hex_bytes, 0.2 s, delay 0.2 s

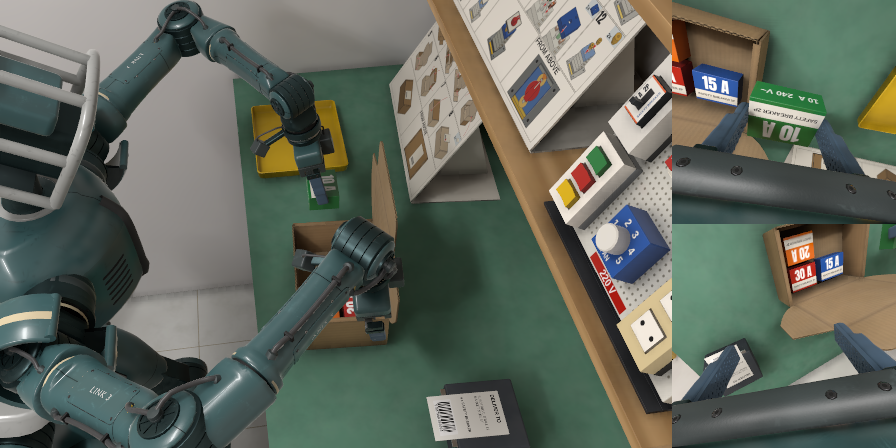R 58 863 689, 11 91 39, -8 -38 92, 110. L -28 985 1057, 22 98 2, -11 0 99, 75. Base. Camera 1946, 0 72 69, 100 0 0

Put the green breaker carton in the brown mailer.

7068E57AB73382A7530008745F08538057FE82258C800800800
